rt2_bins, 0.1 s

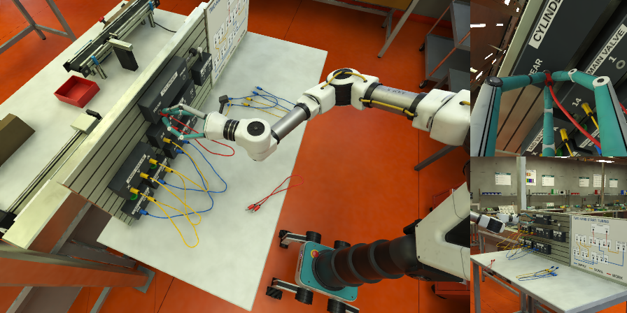R 813 -139 330, 99 -5 -13, -13 1 -99, 13, tips 0 -11 200, 11 6 199, -12 7 199. Base. Camera 477 242 899, 14 -47 -87, -95 -31 2

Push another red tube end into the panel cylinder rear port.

0 129 128 128 128 128 128 255 128 130 127 127 127 127 129 127 127 128 128 128
